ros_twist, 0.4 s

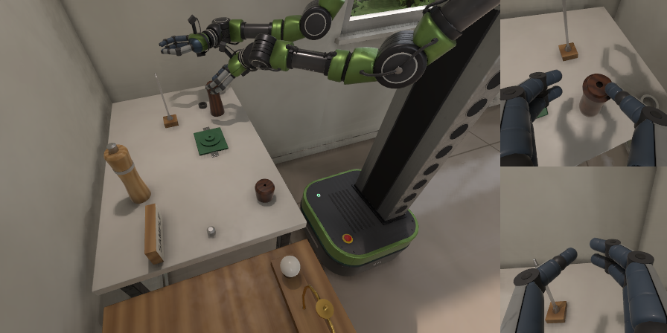R 730 -419 233, 100 0 -4, 0 -100 0, 16, tips 0 -17 145, 12 16 146, -12 16 146. L 600 -295 142, 73 -32 -60, -40 -92 1, 56, tips 0 37 145, 12 -36 147, -12 -36 147. Base. Camera 724 511 564, -20 -66 -73, -95 32 -3

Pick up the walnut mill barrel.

right_twist: {linear: {x: 0.000, y: 0.000, z: 0.000}, angular: {x: 0.00, y: 0.00, z: 0.00}}
right_gripper: {position: 0.017}
right_thumb: {thumb_x: 0.000, thumb_y: 0.000, thumb_z: 0.000}
right_index: {index_x: 0.000, index_y: 0.000, index_z: 0.000}
right_middle: {middle_x: 0.000, middle_y: 0.000, middle_z: 0.000}
left_twist: {linear: {x: -0.045, y: -0.011, z: 0.006}, angular: {x: 0.00, y: 0.00, z: -0.01}}
left_gripper: {position: 0.055}
left_thumb: {thumb_x: 0.000, thumb_y: 0.000, thumb_z: 0.000}
left_index: {index_x: 0.000, index_y: 0.000, index_z: 0.000}
left_middle: {middle_x: 0.000, middle_y: 0.000, middle_z: 0.000}
cmd_vel: {linear: {x: 0.000, y: 0.000}, angular: {z: 0.000}}
